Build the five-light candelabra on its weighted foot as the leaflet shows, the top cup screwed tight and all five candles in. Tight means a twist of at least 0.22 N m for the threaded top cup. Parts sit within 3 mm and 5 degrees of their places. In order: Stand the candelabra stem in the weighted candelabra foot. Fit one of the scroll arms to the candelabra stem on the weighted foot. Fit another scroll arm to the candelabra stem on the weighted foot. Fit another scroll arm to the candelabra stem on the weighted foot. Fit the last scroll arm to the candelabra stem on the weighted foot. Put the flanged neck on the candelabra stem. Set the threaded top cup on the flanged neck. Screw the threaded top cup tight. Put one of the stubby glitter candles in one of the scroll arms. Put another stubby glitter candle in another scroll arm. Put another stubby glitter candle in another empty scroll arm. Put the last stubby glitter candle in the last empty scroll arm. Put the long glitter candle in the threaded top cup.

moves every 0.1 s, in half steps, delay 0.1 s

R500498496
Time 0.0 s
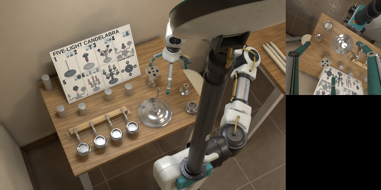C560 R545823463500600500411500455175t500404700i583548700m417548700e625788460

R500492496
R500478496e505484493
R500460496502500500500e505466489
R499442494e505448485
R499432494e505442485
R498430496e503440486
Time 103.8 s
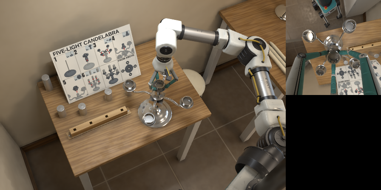C560 R534816445500600500405500532044t500473699i525514700m475516700e622759449

R502498496500612500500t500503499i493497498m508494497
R500500498500632500500t500507497i486494495m513490494
R500498498500640500500t500508498i484495495m514489495
R502498498500642500500m513490496
R502496498500642500500m513491496e502494500
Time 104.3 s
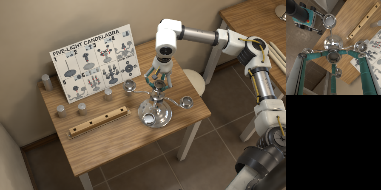C560 R534816445500600500462500592042t500474698i525512699m476514699e621759449

R504496498500642500500i484497496
R504496498500644500500
R504498498500644500500
R504498498500644498500
R504498496500644498500t500508498i483498496m512492496
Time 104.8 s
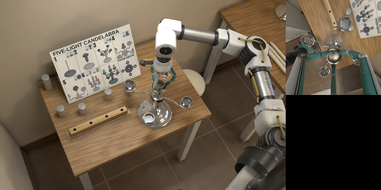C560 R534816445500600500552500585042t500474699i525512699m476514699e622759449

R504496496500642498500
R504496496502642500500
R506496495502642500500e502494500
R504496496500644500500
R504496496500644500500i487495497m511494497
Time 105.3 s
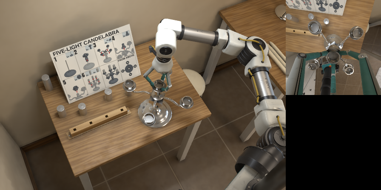C560 R534816445500600500599500487041t500472699i523514699m476513699e622758449

R504498496500642500500
R501498494500642498500
R501498494500642498500t500510498i489494497m513495497
R502496496500644500500e500494500
R502496496500644500500
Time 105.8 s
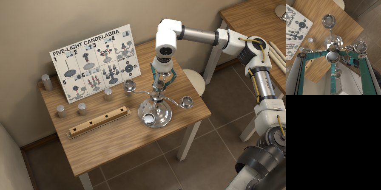C560 R534816445500600500547500412041t500472699i522514699m476513699e622759449

R504496496500642500500
R502498496500642500500t500510498i490493497
R502498496500642500500
R502498496500644500500
R502498496500640500500i490492496m513492496
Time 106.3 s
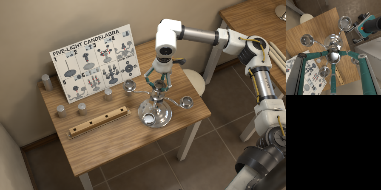C560 R534816445500600500447500415041t500473699i522514699m476514699e622758449

R502498496500620500500
R501498494500592500500
R501496494500556500500
R501496494500528500500
hold
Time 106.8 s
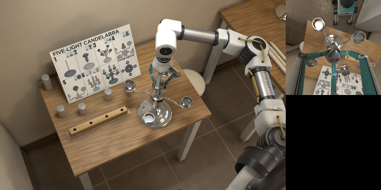C560 R534816445500600500402500479041t500474699i523514699m476515699e622758449

Ri489491496
hold
hold
R502496496500496500500t500504499i494495498m506495498
R502496496500494500500t500501500i500501500m500500501
R502496496500494500500t500499500i501501500m499501500
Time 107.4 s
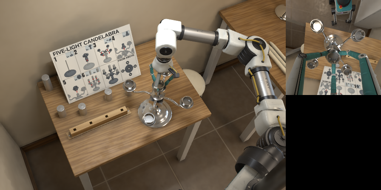C560 R534816445500600500402500483043t500473699i523515699m476515700e622758449

R502498496500492500500t500498500i501500500m499501500
R502498496500476500500t500497500i502500500m499501499e502494500
R500498496500452500500t500497500i503501500m498501500
R500496496500414500500t500495500i505502500m495502499
R500498496500382500500t500495501m496502500
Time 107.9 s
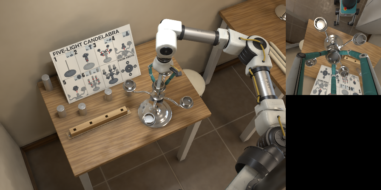C560 R534816445500600500406500465050t500470699i526516699m473517700e622758449

R500498496500362500500m497501500
R500498496500354500500
R500498496500352500500t500499500i501500501m500499500
R500498498500350500500
R500498498500350500500e500496500
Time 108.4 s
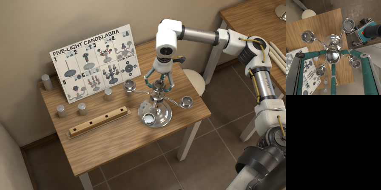C560 R534816445500600500480500402058t500465700i530518699m469518699e622758449

R500496498500350500500
R500496496500350500500
R500496496500350500500
R500498496500350500500
R502498496500350502500
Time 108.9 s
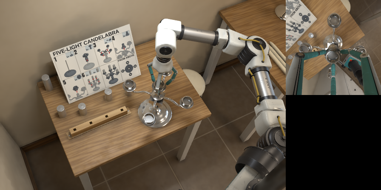C560 R534816445500600500578499438058t500465700i531518700m469518699e621758449

R502498496500352502500
R502498498500352502500
R500496498500350500500
R500496498500350500500e500496500
R500496496500350500500
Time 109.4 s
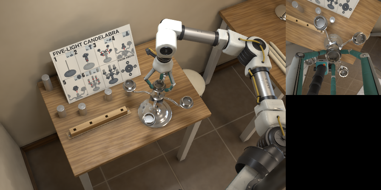C560 R534816445500600500591500542058t500465700i531518700m469518699e622759449

R500498496500350500500
R502498496500350500500
R500498498500350500500
R500498498500350500500
R500498498500352500500
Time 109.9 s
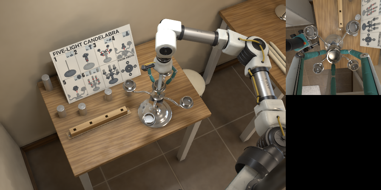C560 R534816445500600500493500600058t500465700i531518700m469518699e621759449

R500498496500352500500e504498500
R500496496500354500500
R500496496500374500500
R502498496500402500500
R500498496500440500500
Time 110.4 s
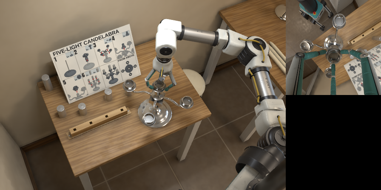C560 R534816445500600500417500555058t500465700i531518700m469518699e622759449

hold
hold
hold
hold
R502498498500504500500t500503500i497498500m502499500
R502498498500510500500t500509500i492496500m507496500
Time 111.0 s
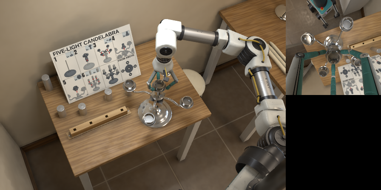C560 R534816445500600500408500539058t500465700i530518700m469518699e622759449

R500498498500526500500t500512500i489494500m510494500
R500496496500550500500t500512500i489494500m510494500
R500498496500586500500t500501499i497498498m502499499
R500498496500618500500t500506497i488494495m511494496
R500498498500638500500t500514495i478489492m520488493e502498500
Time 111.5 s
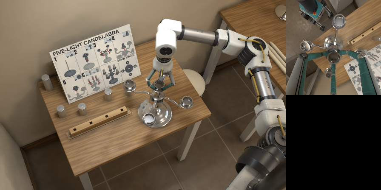C560 R534816445500600500427500568043t500474700i525513700m475515700e622759449

R502496498500646500500t500518494i473487491m523485491
R502496498500650500500t500517495m522485492
R502496498500650500500i474489491
R502496498502650500500i473489491
R504496498502650500500e506498501
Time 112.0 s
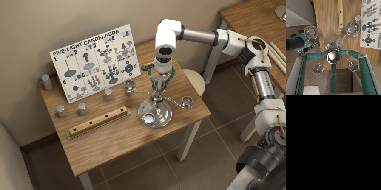C560 R534816445500600500535500594040t500475698i525512699m477514699e622759449

R504496498502650500500
R504496498500650500500
R504496498500650500500
R506496495500650500500
R506496495500652500500
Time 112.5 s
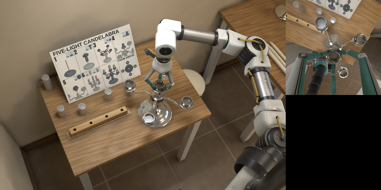C560 R534816445500600500597500522040t500475698i525512699m477513699e622759449

R506496495500652498500i473491492m520486493e504498500
R504496496500650498500
R503496494500650498500
R503496494500650500500i474493492
R503496494500650500500
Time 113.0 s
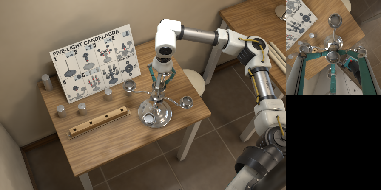C560 R534817445500600500555500416040t500474699i523511699m476512699e622759449

R503496494500650500500e502494500
R503496494500646498500i476492492m523488492
R501496494500626498500
R501496494500600500500
R501496494500562500500
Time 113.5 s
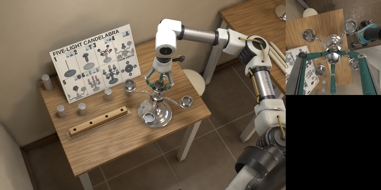C560 R534817445500600500467500406040t500475698i523512699m475513699e622758449

hold
Ri477490492
hold
hold
R501496494500508500500
R501496494500514500500
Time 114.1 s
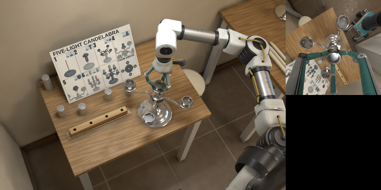C560 R534817445500600500449500414040t500475698i523513699m475513699e622758449

R501496494500520500500
R501496494500522500500
hold
Ri477489492m525487491
hold
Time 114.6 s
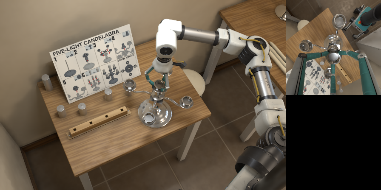C560 R534817445500600500439500421040t500475698i523513699m475513699e622758449

hold
R499496494500508500500
R499496494500516500500
R501496494500522500500
R501496494500522500500
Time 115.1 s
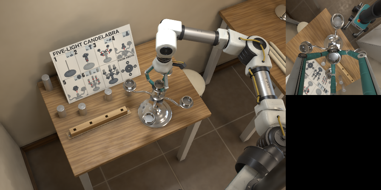C560 R534817445500600500432500426040t500475698i523512699m476513699e622758449

hold
hold
Ri476490492m524485491
hold
hold
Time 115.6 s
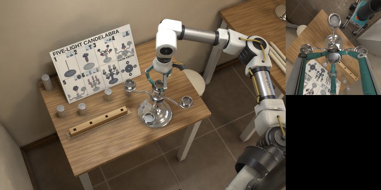C560 R534817445500600500428500431040t500475698i523512699m476513699e622758449

R501496494500508498500
R501496494500516498500
R501496494500522500500
R501496494500522500500
R501496494500516500500i474492492m522483491
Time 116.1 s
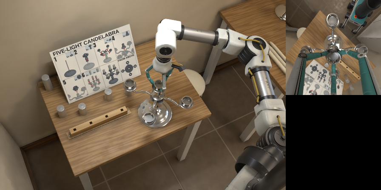C560 R534817446500600500422500438040t500475698i524511699m477515699e622758449

hold
Ri473495492m520481491
hold
Ri472496492m520479491
hold
R501496494500504500500t500525492i462490487m529473486
R501496494500510500500t500527491i460489485m532471484
R501496494500514500500t500528490i459489484
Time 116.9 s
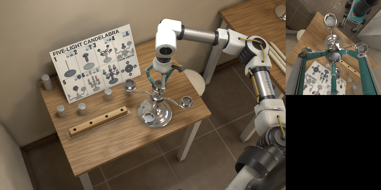C560 R534817446500600500419500442039t500475698i524510699m477516699e622758449

R501494494500516500500i459490484m532470483
R501494492500514500500
Rt500527491i458491485m531467483
Ri457492485m530466483
Ri457493485m530465483
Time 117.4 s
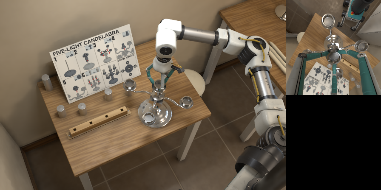C560 R534817446500600500415500448039t500476698i525509699m478517699e622758449

Ri457494485m529465483
hold
Rt500520494i470490490m526478489
Rt500507498i489499497m508490497
Rt500499500i500501500m499500500
R499492492t500499500i501501500
R499490494t500499500i502502500m499500500
R498474496t500499500i503502500m499500500
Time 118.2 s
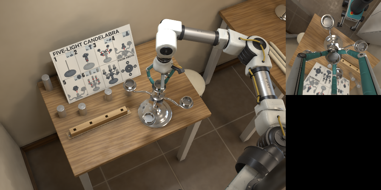C560 R534816445500600500414500449045t500472698i526510699m475519699e622758449

R496454496t500495500i506504500m496502500
R472436497501500506500t500492500i505506500m493501500
R441436496501500510500t500492501m495500500
R401466494502500518500t500496501i501504500m497499500
R373502493502500522500
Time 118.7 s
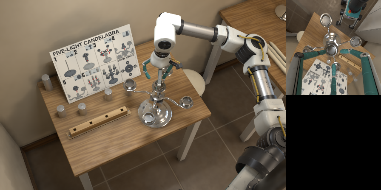C560 R528807445496600500414497449060t500463699i532516699m469519699e618755448

R356530493503500526500m499499500
R353542493503500528500
R353548493503500528500
R355554493503500528500e428532481
R359564494505500526500
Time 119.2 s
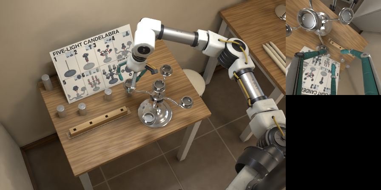C560 R494814443477597500416481449060t500463699i532518699m468518699e598760444

R363574496504500524500
R371588495504502522500
R377598497502502520500
R389612497502500516500
R397620499501500514500
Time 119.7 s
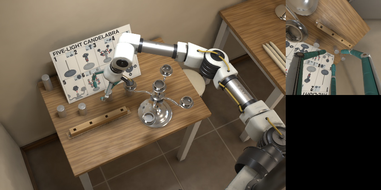C560 R468831443465594502419470449060t500463699i532518699m468518699e584767439

R410626501503500510500
R422624502
R442606500
R460582500502500504500
R478548500
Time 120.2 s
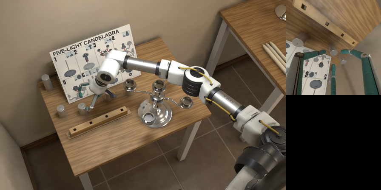C560 R450856443461592502420467449060t500463699i532518699m468518699e567780426

R492522499
hold
hold
hold
R492520499t500502500i498499500m502499500e485520488
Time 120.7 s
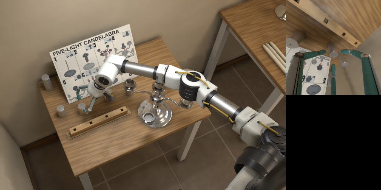C560 R448860443460591502421466449060t500463699i532518699m468518699e564783423

R482540498t500507499i491495499m509495499
R474558499t500502500i499500500m501499500
R472552499t500508498i490495498m510494498
R483536496t500498501i503502501m496502501
R493518495t500497501i503502501
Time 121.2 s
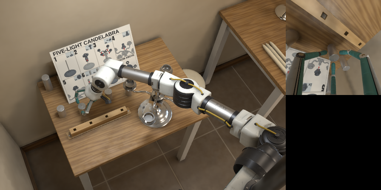C560 R443869444460592502421466449044t500471698i524514698m475514698e558787417

hold
hold
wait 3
R504498498
R506498497
hold
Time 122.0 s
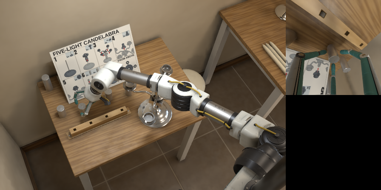C560 R443871444460591502421466449056t500466700i529517699m470517700e556789414

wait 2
R502496496
hold
Rt500503500i498499500m503499500
Rt500509500i493496500m508496500
Rt500512500i490494500m511494500
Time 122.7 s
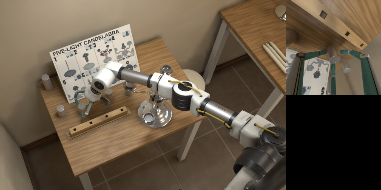C560 R443871444460591502421466449053t500467700i528517700m472516700e557789415

Rt500513500i490494500m511494500
Rt500511500i490494500m511494500
Rt500503499i495497498m505497498
Rt500507496i488493495m512492494
Rt500512494i481489492m519488491
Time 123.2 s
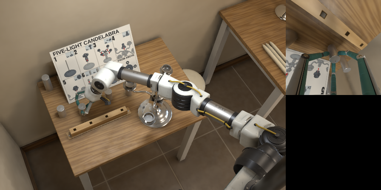C560 R443871444460591502421466449035t500477700i522512700m479512700e557789415

R504492496t500514495m518490493
R512472495i482491494
R526444495t500513497
R543410492
R561386488500496500500
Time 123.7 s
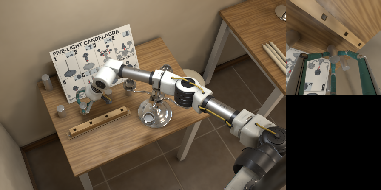C560 R445866444460591503421466449034t500478699i521512699m479511699e560787418

R577376482500492498500
R586376475500488498500
R595382468500484496500
R601390463498478496500i481491494m518492495
R608398457498474496500
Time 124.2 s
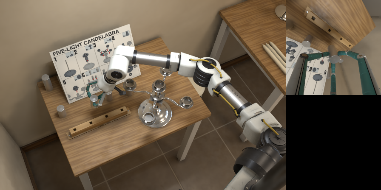C560 R464839439460592500425467442034t500478699i521512699m479512699e583775438

R612406452498470496500
R617416448500468496500
R619422445500466496500
R623430441498462498500
R624436439498460498500
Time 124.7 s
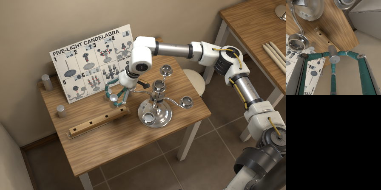C560 R489822429462592491440468427034t500479699i521512699m479512699e604769446

R626442439498458498500
R624444437498458500500t500511497m519491494
R624448437496458500500
R616454440496460502500
R588482455496470500500
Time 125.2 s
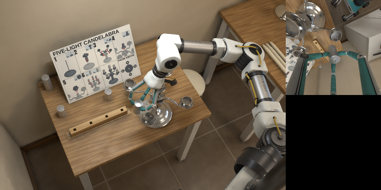C560 R514812417465592481462468414034t500479699i521512699m479512699e621768449

R555510468498480500500
R524520483
R509512491
Ri481492494m520492494
hold
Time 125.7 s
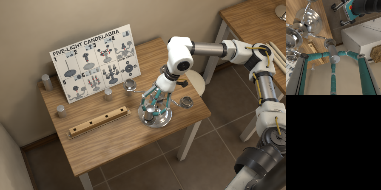C560 R524813412467591476472466410034t500479699i521512699m479512699e631770449

hold
hold
hold
hold
R498498496
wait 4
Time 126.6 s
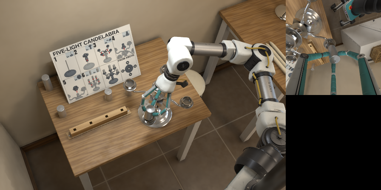C560 R524813412467591476472466410034t500479699i521512699m479512699e630770449

R496502500501498492500
R492508505503498486500
R492518505503498486500
R494526501
R500530498502500496500
R502530498t500510497i480493493m520493493
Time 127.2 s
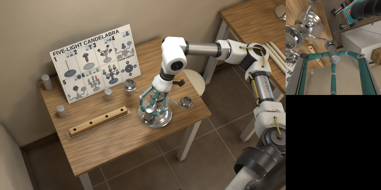C560 R523817413474594477471469409034t500479699i521512699m479512699e626770449

R500522496
hold
hold
hold
Rt500507498i485494495m514494496
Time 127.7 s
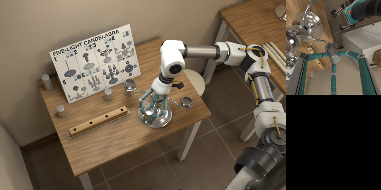C560 R523821413475594477470470409034t500479698i521513699m480513699e626771449

R500496498t500502500i495498499m505498499
Rt500499500i501500500m499500500
R500492498t500499500i501501500m499501500
R502472498t500498500i501501500m499501500e506484501
R500448500t500498500i501501500m499501500
R495416513502498498500t500493500i504503500m496503500
